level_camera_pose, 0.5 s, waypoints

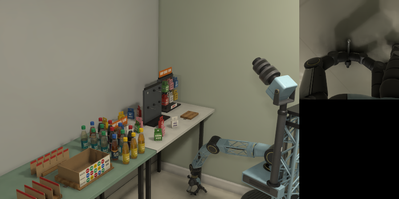R 419 1896 2901, 1 100 1, 88 -2 47, 0, tips 0 -14 157, 30 117 164, 0 9 160, -30 116 164. Base. Camera 1901, 0 31 95, 100 0 0
R605974975501600501588498547000t500500500i500500500m500500500r500500500 B500500500

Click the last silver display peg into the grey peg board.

R605973975501600500588500547001t500502499i500493505m500496498r500494505
